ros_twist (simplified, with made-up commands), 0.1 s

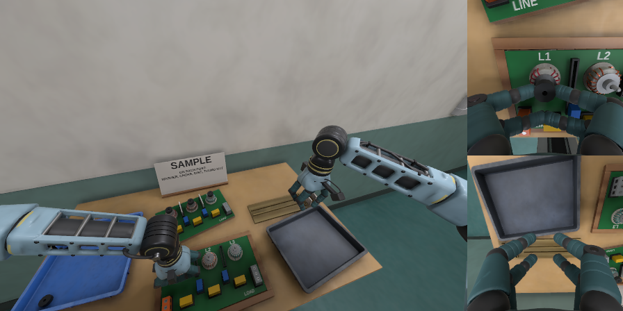R 415 -305 176, 0 0 -100, -10 100 0, 24, tips 19 -20 131, 19 20 131, -19 20 131, -19 -21 131. L 334 104 36, 0 0 -100, 9 -100 0, 18, tips 19 16 108, 19 -17 109, -19 -6 103, -19 4 103. Base. Camera 140 -18 590, 80 -15 -58, -19 -98 0

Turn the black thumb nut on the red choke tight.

right_twist: {linear: {x: 0.000, y: 0.000, z: 0.000}, angular: {x: 0.00, y: 0.00, z: 0.00}}
right_gripper: {position: 0.024}
right_thumb: {thumb_x: 0.000, thumb_y: 0.000, thumb_z: 0.000}
right_index: {index_x: 0.000, index_y: 0.000, index_z: 0.000}
right_middle: {middle_x: 0.000, middle_y: 0.000, middle_z: 0.000}
right_ring: {ring_x: 0.000, ring_y: 0.000, ring_z: 0.000}
left_twist: {linear: {x: 0.015, y: 0.034, z: -0.005}, angular: {x: 0.01, y: -0.01, z: -2.08}}
left_gripper: {position: 0.003}
left_thumb: {thumb_x: 0.000, thumb_y: 0.000, thumb_z: 0.000}
left_index: {index_x: 0.000, index_y: 0.000, index_z: 0.000}
left_middle: {middle_x: 0.000, middle_y: 0.000, middle_z: 0.000}
left_ring: {ring_x: 0.000, ring_y: 0.000, ring_z: 0.000}
cmd_vel: {linear: {x: 0.000, y: 0.000}, angular: {z: 0.00}}
